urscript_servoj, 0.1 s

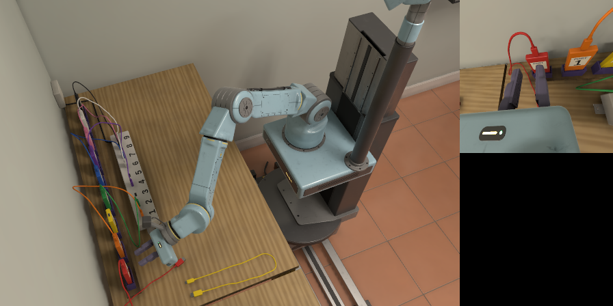R joints -12 53 31 82 65 -49 134, 765 310 146, 92 8 -37, 8 -100 -1, 24. Torso joints 457. Base. Camera 727 872 1303, -23 -55 -80, -93 38 0
servoj([-0.2025, 0.9329, 0.5404, 1.4234, 1.1269, -0.8564, 2.3441])
rq_move(171)
set_torso([0.457])
set_base([0.000, 0.000, 0.0000])

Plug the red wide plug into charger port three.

servoj([-0.1026, 0.8717, 0.6078, 1.5517, 0.9283, -0.6514, 2.3027])
